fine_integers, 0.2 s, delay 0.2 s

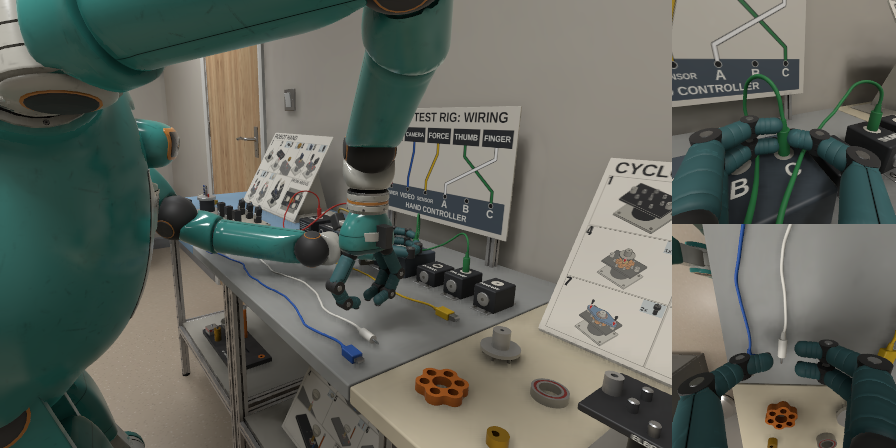R 386 -270 850, -1 0 -100, 100 8 -1, 20, tips 0 -19 129, 12 18 131, -12 18 131. L 657 -111 866, 94 -35 0, -35 -93 -8, 5, tips 0 11 129, 12 -10 130, -12 -11 131. Base. Camera 25 -729 1126, 54 80 -25, 83 -56 1
38624,-27023,85040,-21300,-23002,53,2025,0,-1918,12925,1152,1830,13084,-1151,1804,13066,65684,-11073,86615,20378,-4539,20768,472,0,1141,12852,1152,-961,13019,-1151,-1120,13079,0,0,0

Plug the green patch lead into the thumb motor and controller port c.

38621,-27044,84980,-21293,-22999,63,2044,0,-1914,12927,1152,1874,13102,-1151,1797,13072,65568,-11328,86413,20322,-4627,20715,0,0,-109,12053,1151,147,12399,-1151,117,12431,-4,-2,0
